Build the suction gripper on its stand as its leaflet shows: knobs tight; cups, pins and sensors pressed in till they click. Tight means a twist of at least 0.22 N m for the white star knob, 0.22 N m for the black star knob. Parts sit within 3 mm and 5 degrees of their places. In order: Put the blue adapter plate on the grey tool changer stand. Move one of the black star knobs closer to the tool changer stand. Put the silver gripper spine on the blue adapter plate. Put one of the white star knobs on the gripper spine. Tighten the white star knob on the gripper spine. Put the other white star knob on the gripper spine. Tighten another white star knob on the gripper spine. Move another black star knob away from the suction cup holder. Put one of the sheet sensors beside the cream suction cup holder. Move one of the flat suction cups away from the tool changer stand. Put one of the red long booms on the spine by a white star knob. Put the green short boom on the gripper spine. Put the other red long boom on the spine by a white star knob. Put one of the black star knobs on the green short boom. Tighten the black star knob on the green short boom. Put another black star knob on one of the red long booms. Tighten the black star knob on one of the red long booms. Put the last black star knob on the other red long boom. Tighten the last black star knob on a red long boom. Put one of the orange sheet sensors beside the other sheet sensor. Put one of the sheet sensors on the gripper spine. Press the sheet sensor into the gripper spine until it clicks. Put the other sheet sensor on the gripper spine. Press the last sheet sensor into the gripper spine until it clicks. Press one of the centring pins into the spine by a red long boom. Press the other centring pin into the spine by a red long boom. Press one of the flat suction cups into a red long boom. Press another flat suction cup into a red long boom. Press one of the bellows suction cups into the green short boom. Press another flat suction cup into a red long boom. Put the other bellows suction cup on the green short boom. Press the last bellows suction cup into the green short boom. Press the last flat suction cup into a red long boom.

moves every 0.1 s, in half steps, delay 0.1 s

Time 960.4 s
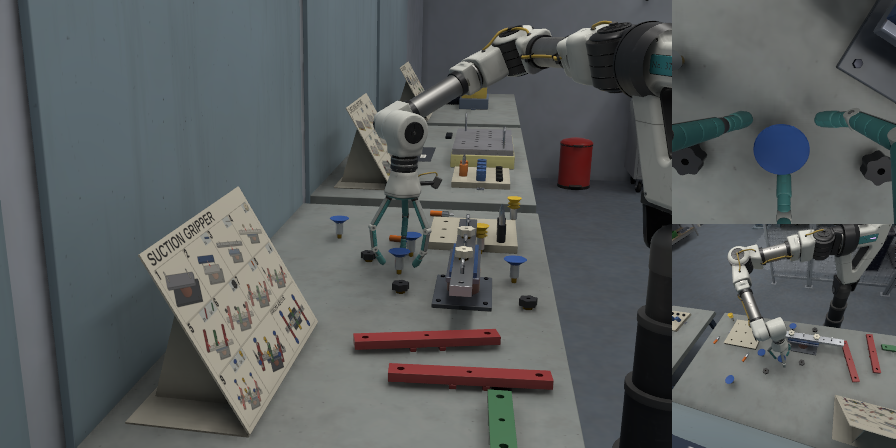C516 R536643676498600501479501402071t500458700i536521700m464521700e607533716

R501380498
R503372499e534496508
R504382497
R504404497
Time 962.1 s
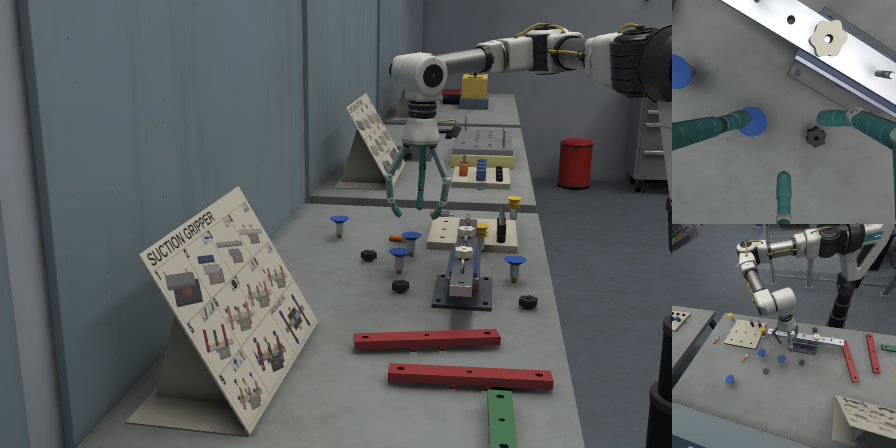C516 R546614662498600501480500402073t500457699i537522699m463521700e625530704

B484536501
B490522501
R496506516498500499500
hold
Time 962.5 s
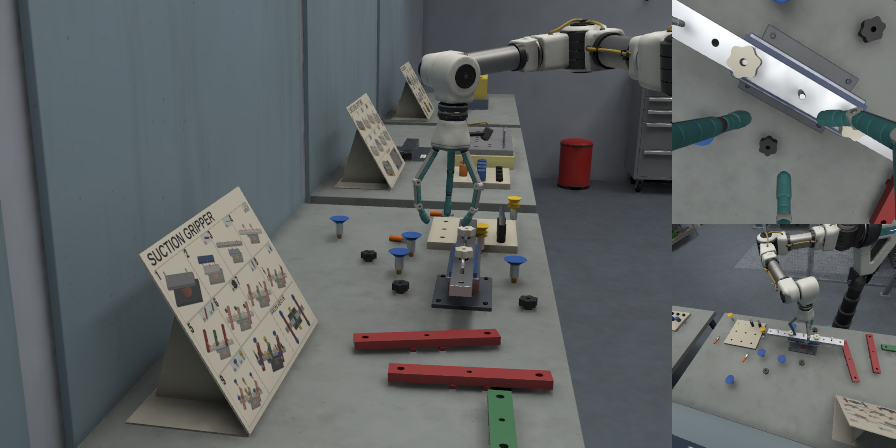C516 R557613645497600502480501402073t500457699i537522699m463521700e635530690

hold
hold
hold
hold
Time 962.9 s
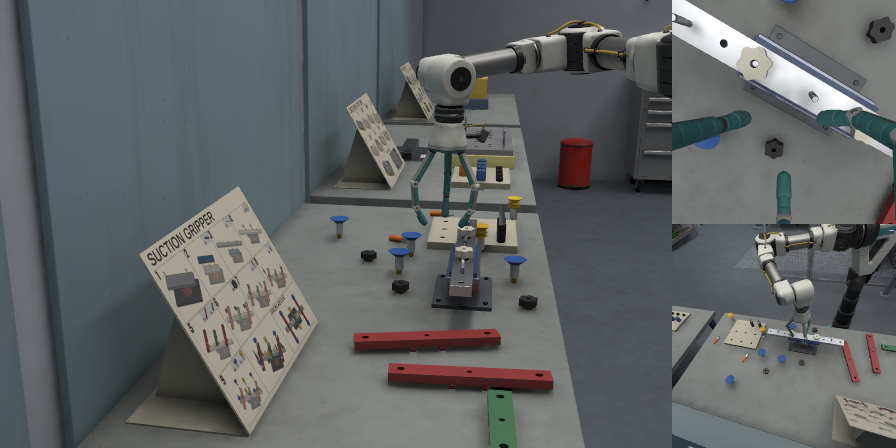C516 R556614649498600501480500402073t500457699i537522699m463521700e635530690

R505492487
hold
hold
hold
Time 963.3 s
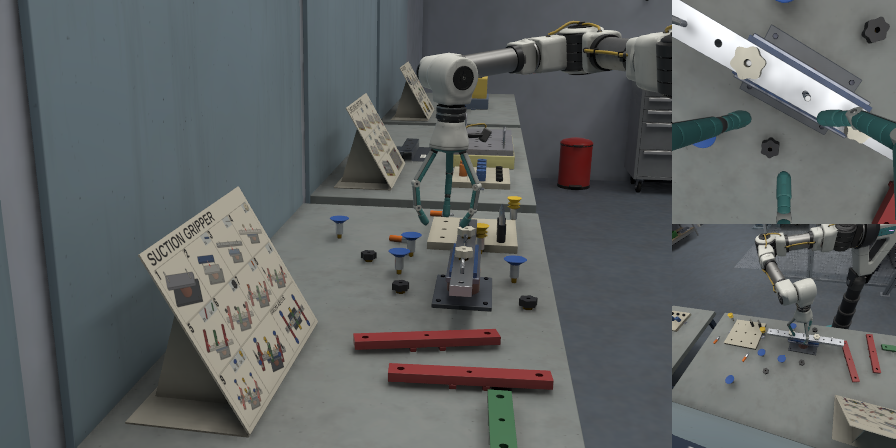C516 R556614647498600501480501402073t500457699i537522699m463521700e635530690

R489502474500498500500
R473506443500494500500
R455512408500492500500
R444518386501490498500
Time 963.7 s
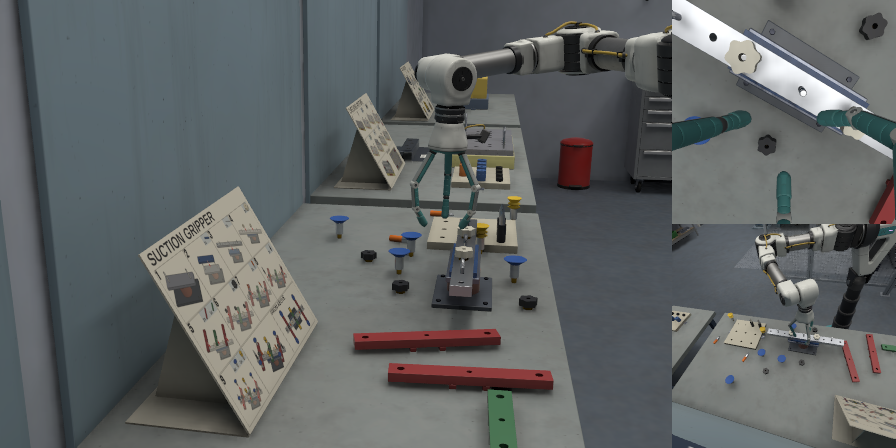C516 R555614644498600501481501402073t500457699i537522699m463521700e632531689

R445520371501488498500
R448520364500488500500
R454518360500488500500
R463518358500488500500
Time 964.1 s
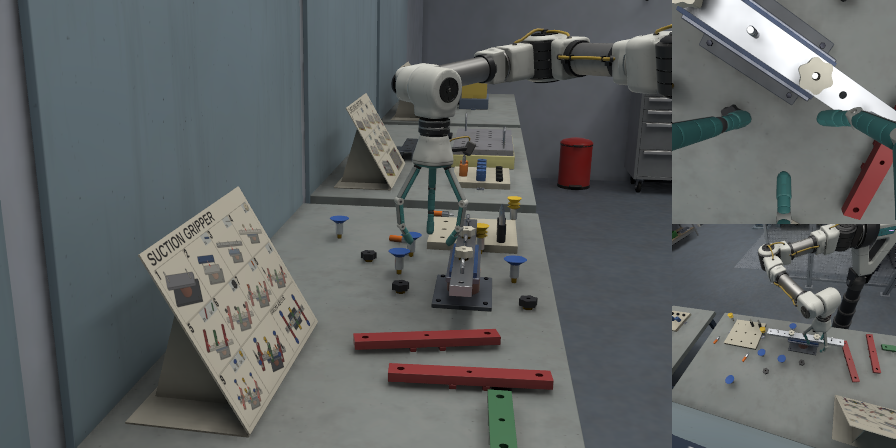C516 R545618624499600501488501401073t500457699i537522699m463521700e612535682

R474520357498486499500e395516429
R486522356498486499500e405518427
R497526357498486499500e414518427
R505536363500488500500
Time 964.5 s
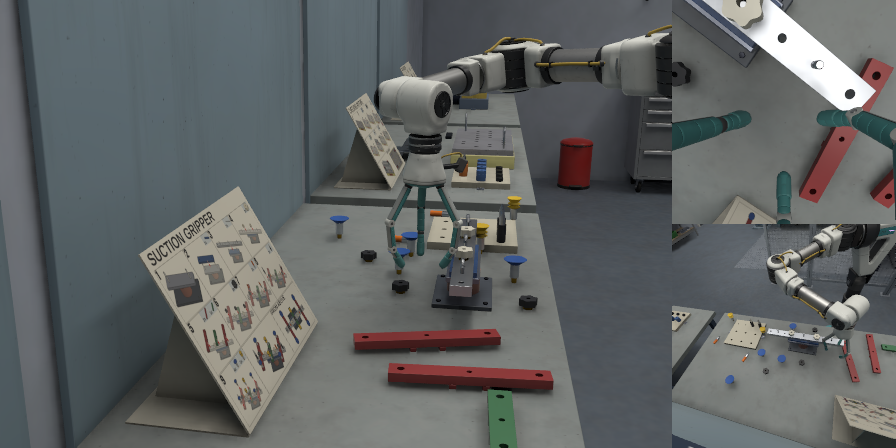C516 R540621600500600501495501400073t500457699i537522699m463521700e593538670

R508558383500488500500
R507576407499488502500
R508580441497488501500
R504570471
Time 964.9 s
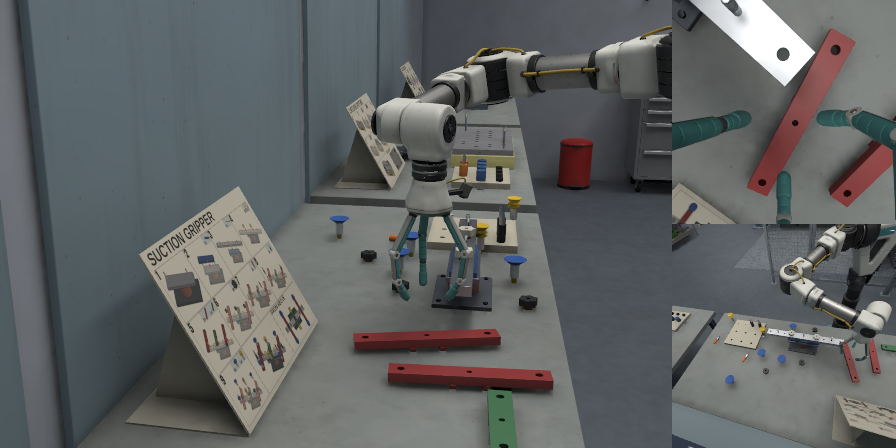C516 R540630580500600501502501400073t500457699i537522699m463521700e580543657

R504544488
hold
R503506499500498500500
hold
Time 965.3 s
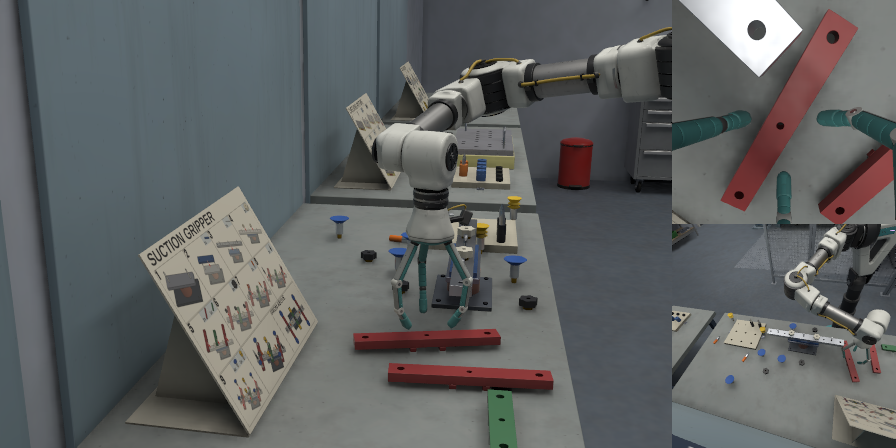C516 R540640576500600500506500400073t500457699i537522699m463521700e578547654

R503498499
hold
R504508497
R504528493
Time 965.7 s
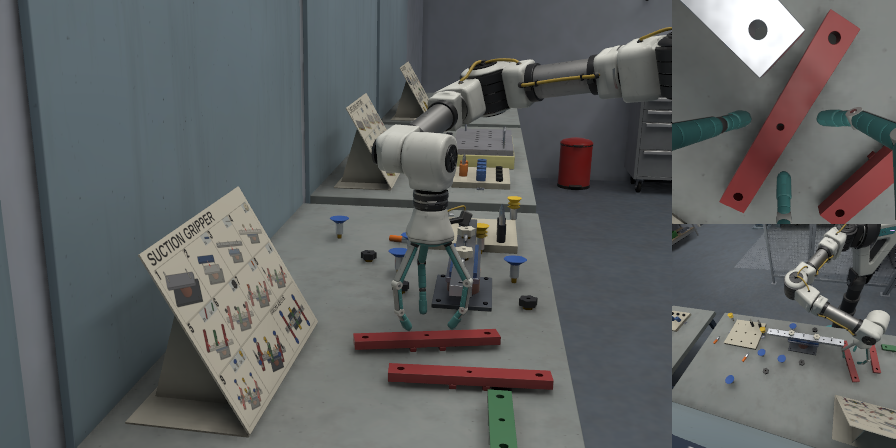C516 R540640576500600500507500400073t500457699i537522699m463521700e578547654

R504546493
R503552495
R502542496
R503524499
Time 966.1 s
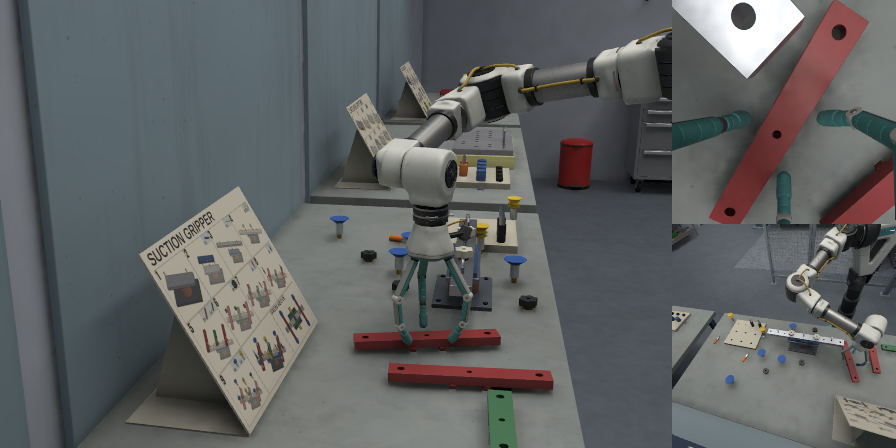C516 R540647576501600501507501400073t500457699i537522699m463521700e578550652

hold
hold
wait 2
Rt500505500i495497500m505497500
Rt500511500i490494500m510494500
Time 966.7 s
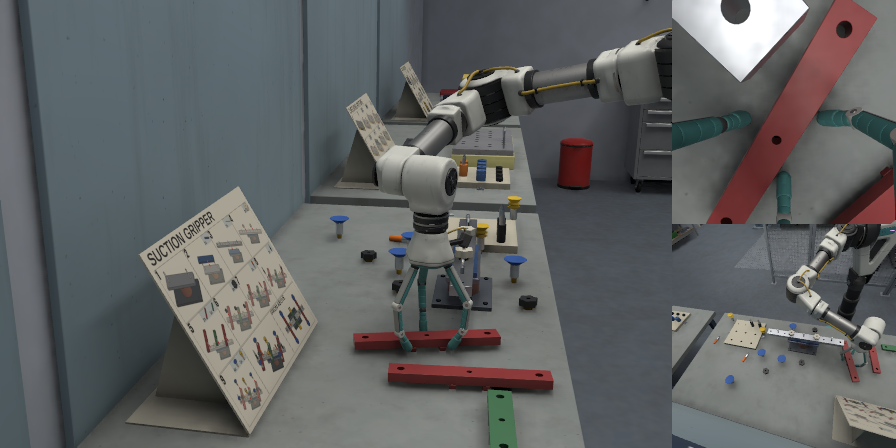C516 R540650576500600500507500400073t500457699i537522699m463521700e578552652

Rt500512500i490494500m511494500
Rt500512500i490494500m511494500
Rt500512500i490494500m511494500
Rt500501500i499499500m501499500
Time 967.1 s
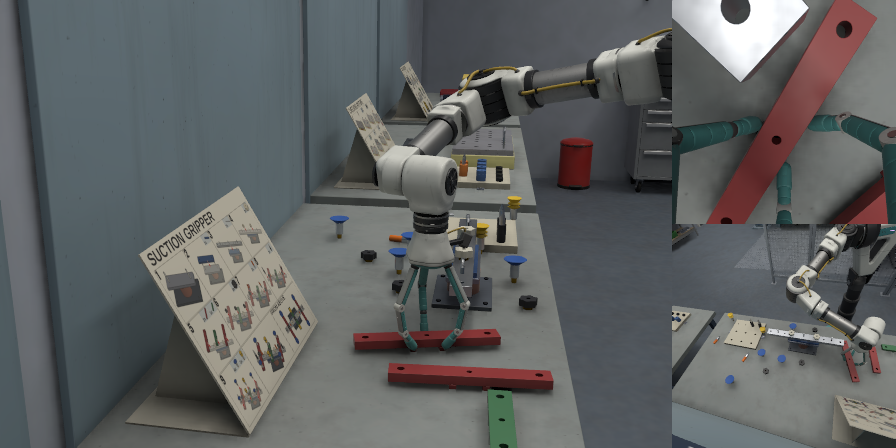C516 R540650576500600500507500400049t500469699i527516700m474516700e578552652

Rt500510497i490492496m509492496
Rt500519493i480485491m519485491
Rt500526491i473481488m527480488
Rt500527491i480482491m520481491
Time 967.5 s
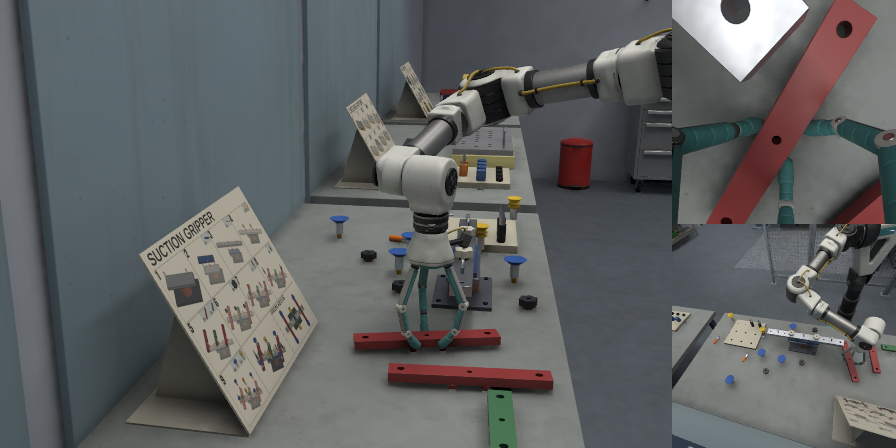C516 R540650576500600500507500400038t500471699i519514698m481514698e578552652

R503486499t500530491i488480494m513480494
R503466499t500527492i494479496m507479495e504482511
R501448498t500528492i495478496m506478495e502476510
R502442496i496478496m505477495e503472513
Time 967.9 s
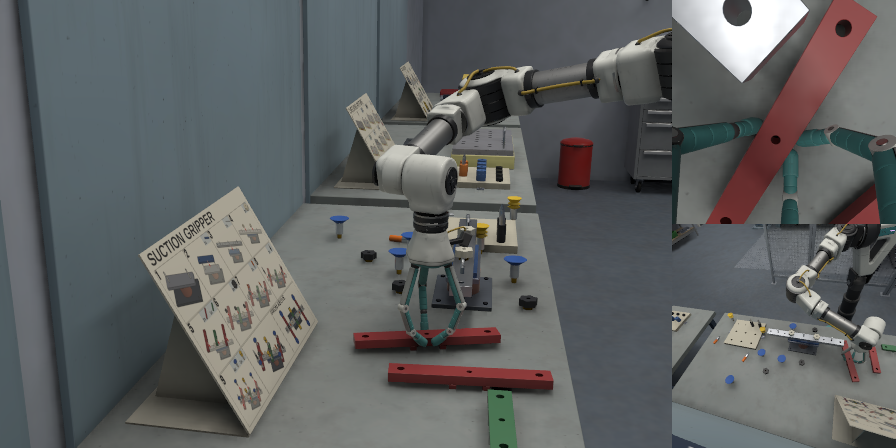C516 R540649576500600500507500400029t500470699i510513696m490513696e578551652

R502452496
R504470497500500500500i497478495m503478495
Rt500530491i498478495m502477495
Ri499478495m501477495
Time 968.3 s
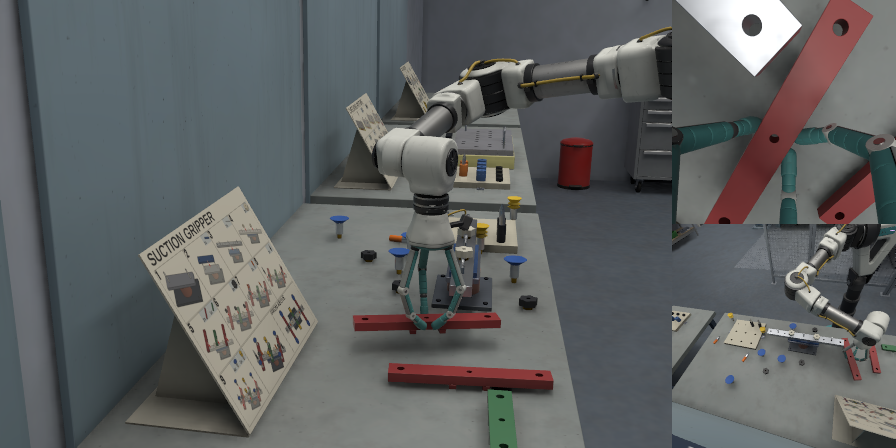C516 R540641576500600500507500400028t500469699i510511696m490511696e578547653

Ri500478496m500477496
hold
R501490498
R503468499502504501500
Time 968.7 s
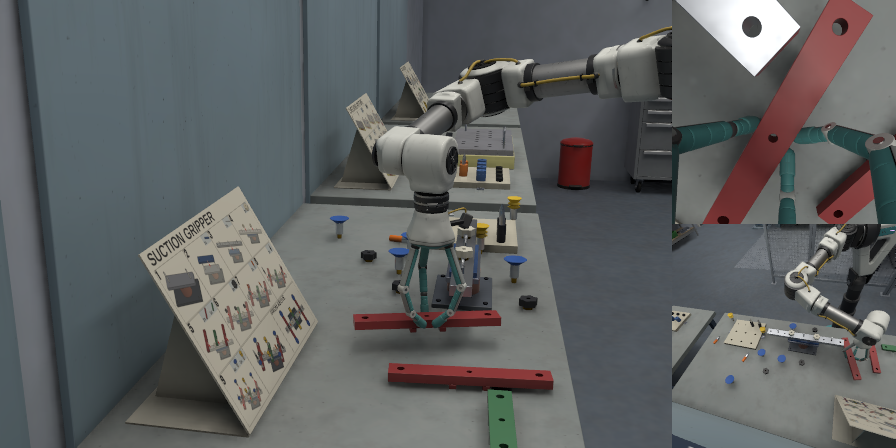C516 R540641575500600500507500400028t500468699i511510697m489510697e578547653

R502442501503508499500
R504412511503514499500
R505394525504518497500
R517394551505520498500
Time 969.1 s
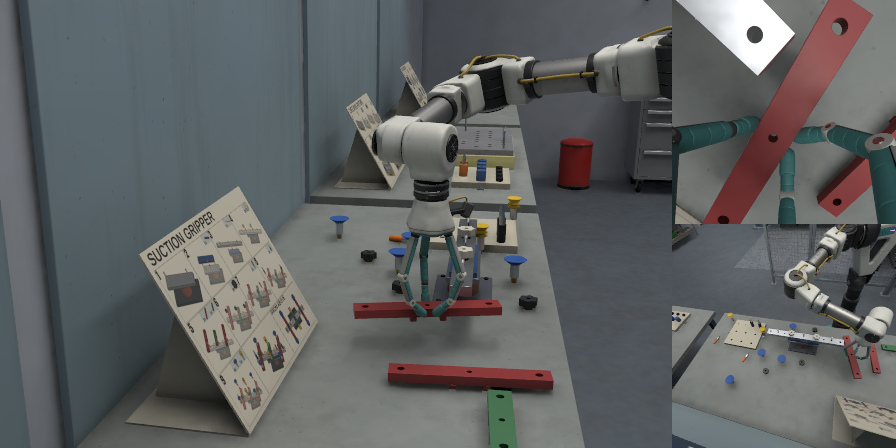C516 R540634576500600501503501400029t500468699i511510697m489510697e578545654

R531408572505522498500
R555428582505522498500t500532490i501479496
R568444577505520498500
R567468559505516498500
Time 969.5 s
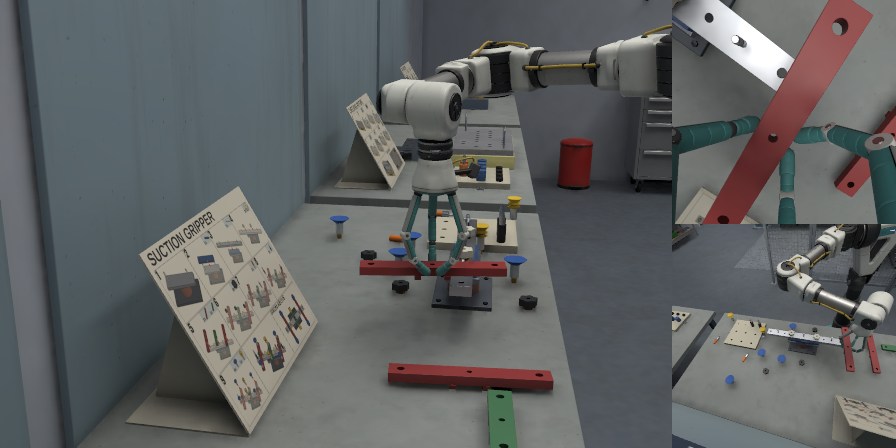C516 R544619587501600503491503400029t500467699i511510697m489510697e585539663

R553488538504514497500
R530500520
R514500507
hold
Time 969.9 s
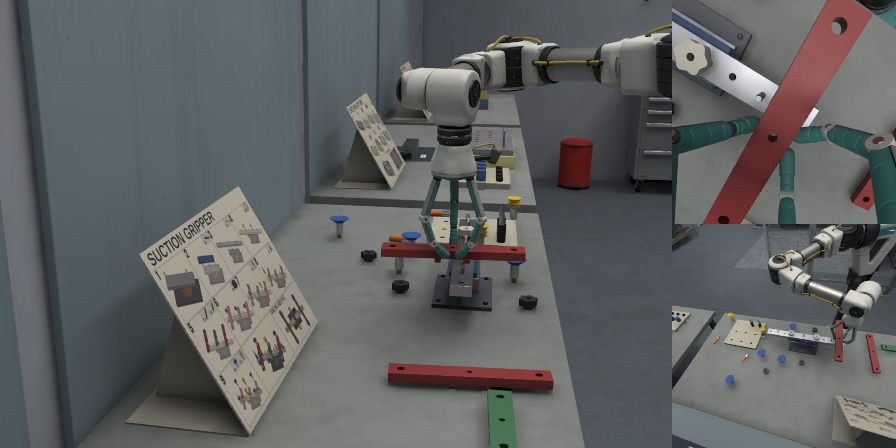C516 R553615595503600504482505402028t500467699i511510697m490510697e593537670

hold
R504496497502500501500
hold
hold
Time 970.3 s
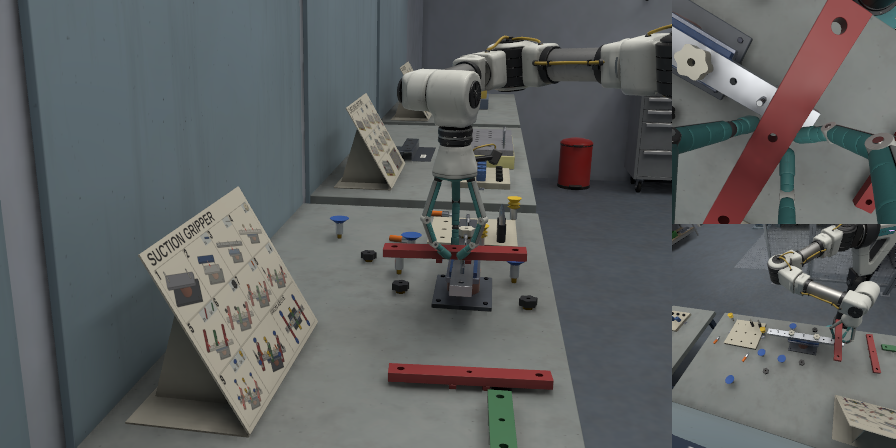C516 R554616595503600505482505402028t500467699i511510697m490510697e593537670

R504494497
R509496505
R520500519500502504500
R529504531
R532506534499504506500
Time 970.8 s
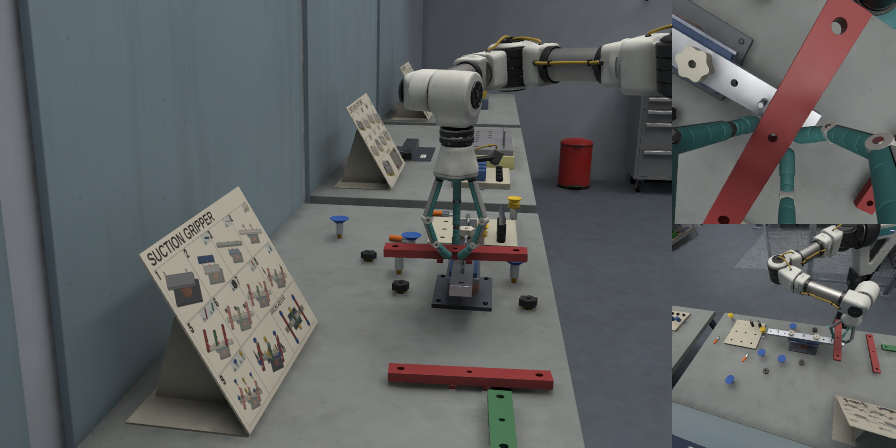C516 R554616596502600505481505402028t500467699i511510697m490510697e594537671

R528506525
R516506513
R507506504
R503506499
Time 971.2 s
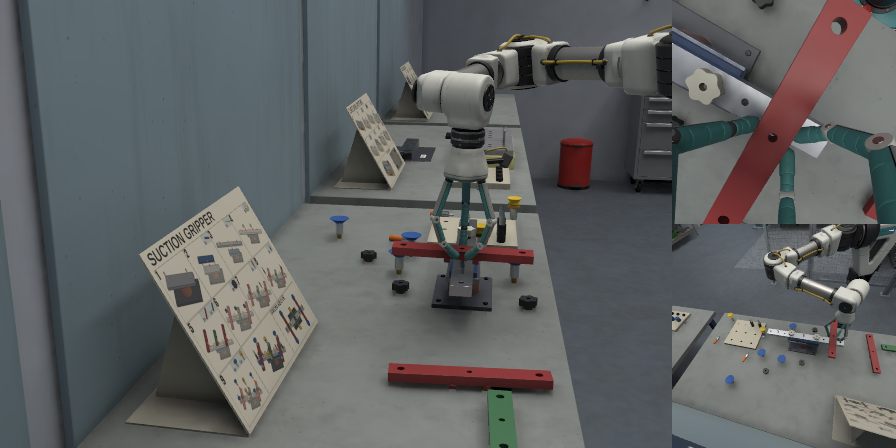C516 R558618601500600504480504402028t500467699i511510697m490510697e601537676

R503506499
R504508497t500533490m499479496
R503508499
hold
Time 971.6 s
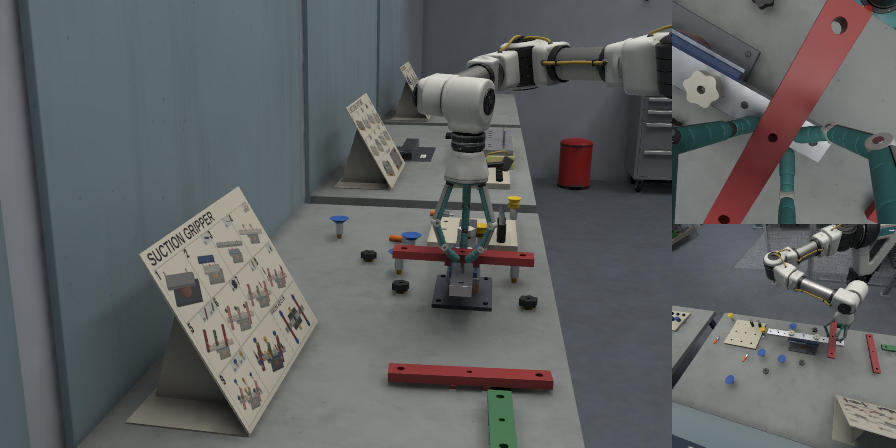C516 R559620601500600504480504402028t500467699i511510697m490510697e601537676

hold
hold
hold
R504510497
R504526497
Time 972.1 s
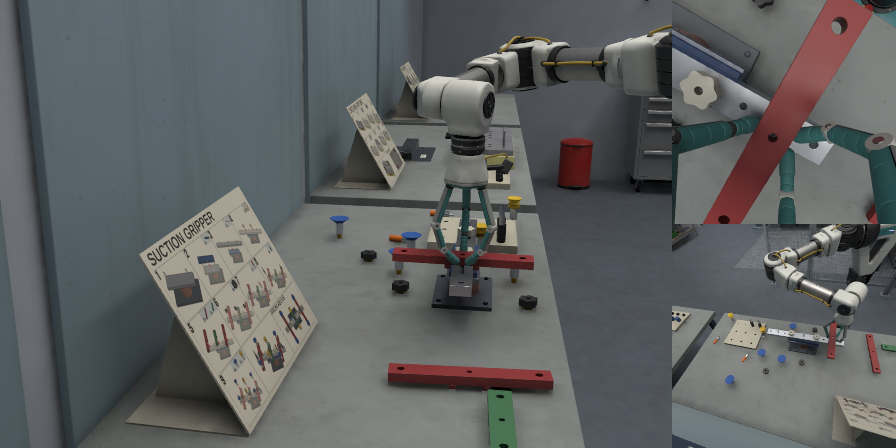C516 R559621602500600504480504402029t500467699i511510697m490510697e601537676

R504532497
R502526496
R504514497
hold
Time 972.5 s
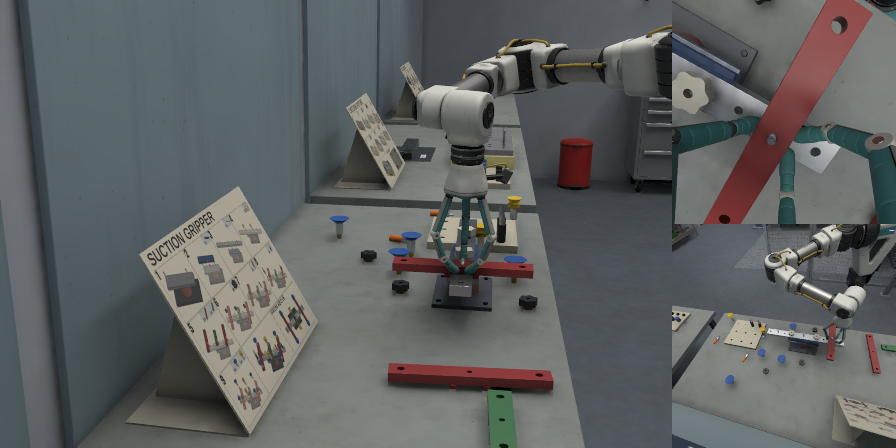C516 R559626601500600504480504402029t500467699i511510697m489510697e600539675

hold
hold
R501502498t500517496i499493499m502493499
R503500499t500501500i500500501m500500501
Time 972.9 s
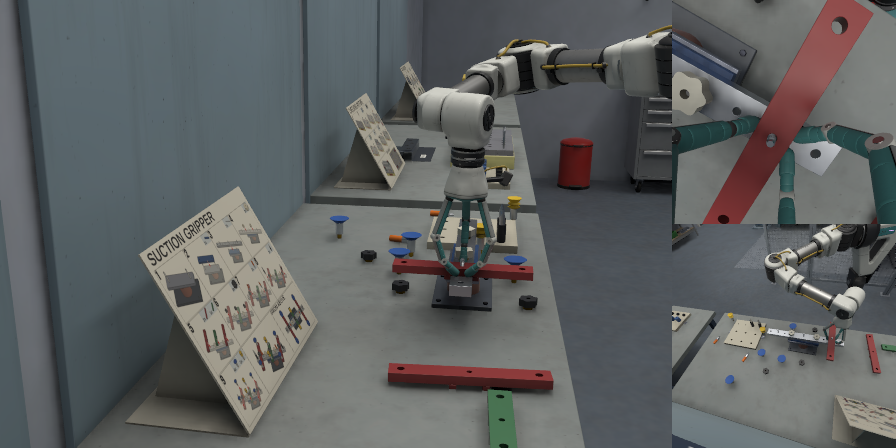C516 R559626601500600504480504402028t500467699i511510696m489510697e600539675

Rt500499500i501500500m499500500
R503496499t500498500i502500500m498500500
Rt500498500i503500500m497500500
R503494499t500498500i504501500m496500500
Rt500492500i516506501m484506501
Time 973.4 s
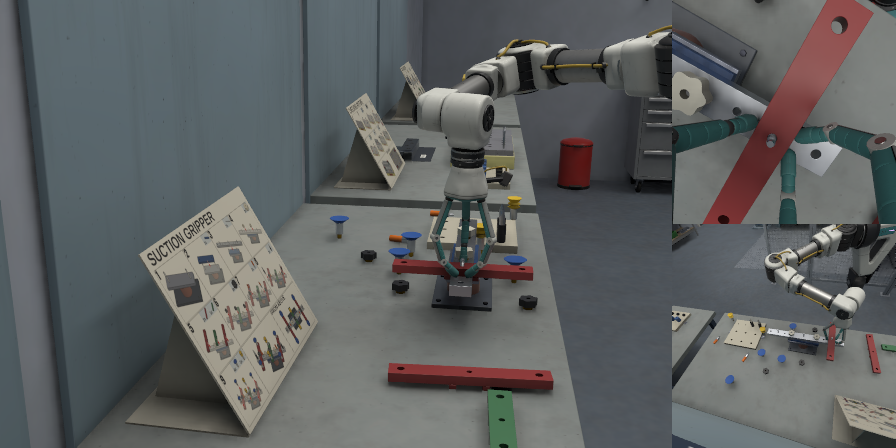C516 R559626601500600504480504402033t500464699i512512697m488512697e600539675

Rt500490500i525510502m474510501
Rt500493500i519508502m478509501
R502496496t500499500i509504501m490504501
Rt500503500m500500501
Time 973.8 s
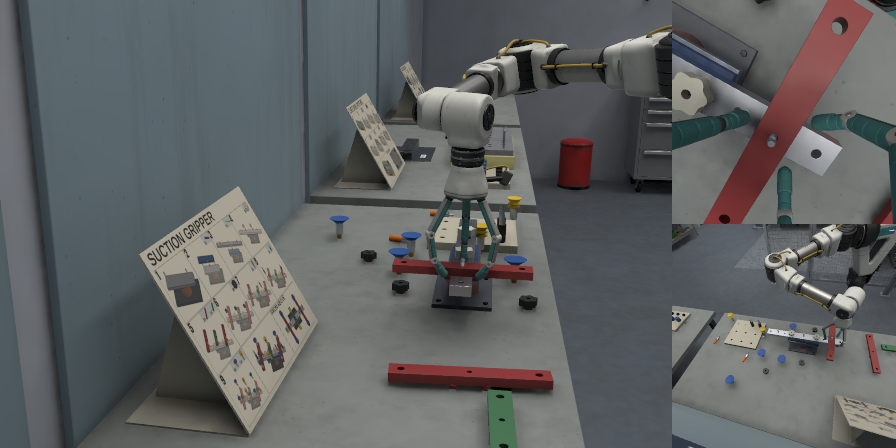C516 R559626602500600504480504402071t500455699i534520699m465520698e600539675

Rt500504500
Rt500504500
R503494499499498502500
R503472499500494500500t500501500
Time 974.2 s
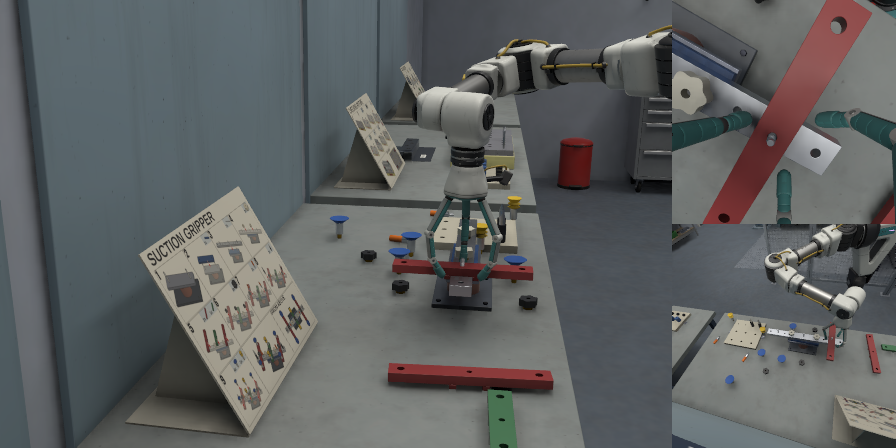C516 R559626601500600504480504402069t500459699i535521699m465520699e600539675

R501448494500486500500e504482505
R494440463498470499500i500499501e480482487
R487452428499452497500
R479480395499442497500
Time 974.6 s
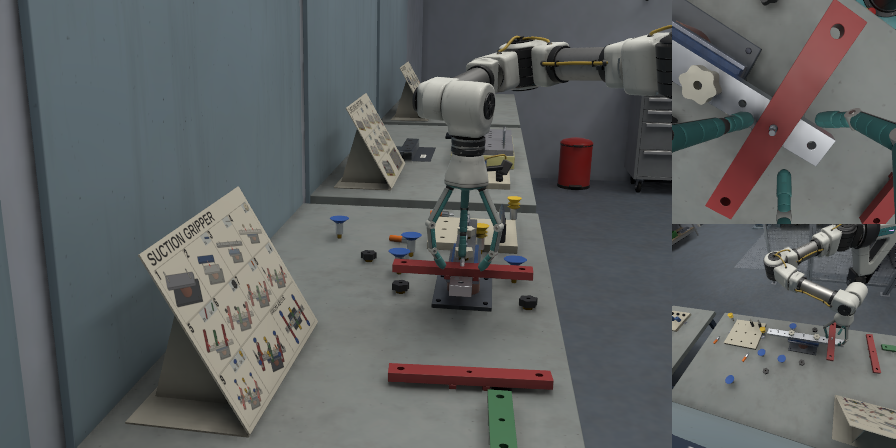C516 R558620600499600504487504401069t500460699i535521699m465520699e600537675

R475504377499440497500
R476520371499442497500
R479526368500444500500
R484528368500444500500
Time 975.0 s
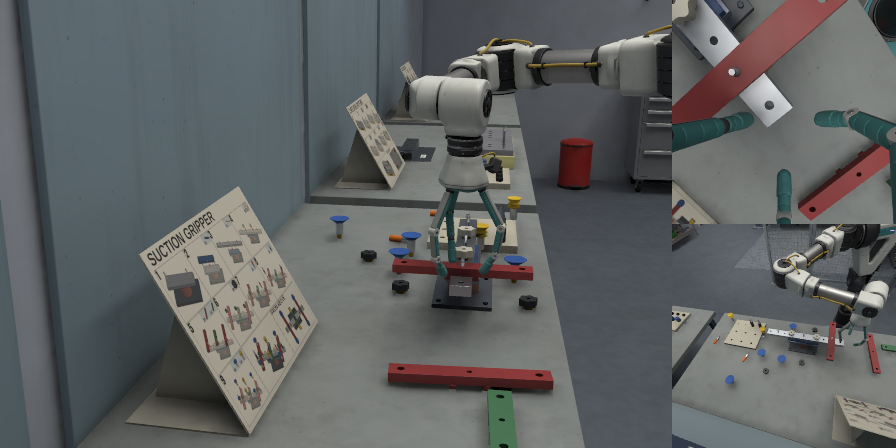C516 R554619582500600503520503402068t500460699i535520700m465520699e584539662

R488528368498444499500e427520396
R496530368498444499500e435516395
R500528368497444501500
R510528366497446501500
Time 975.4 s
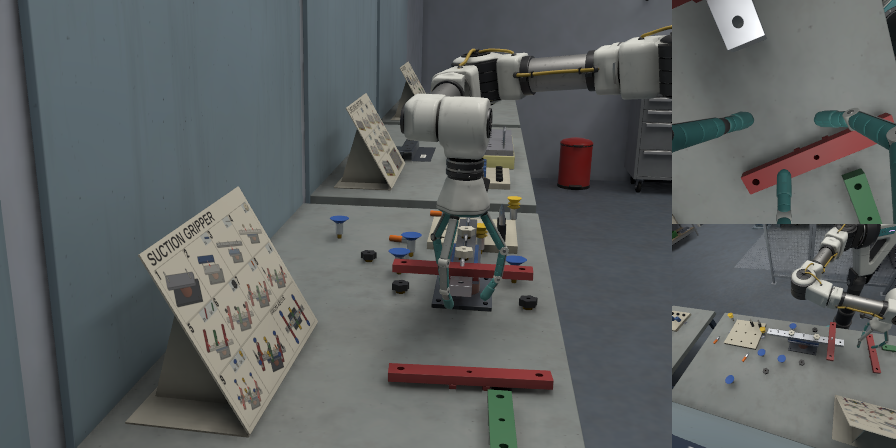C516 R551624560500600503551503414068t500460699i535520700m465520699e571542643

R514526366497446501500
R522528368498446499500
R526526370498444499500
R530526370498444499500
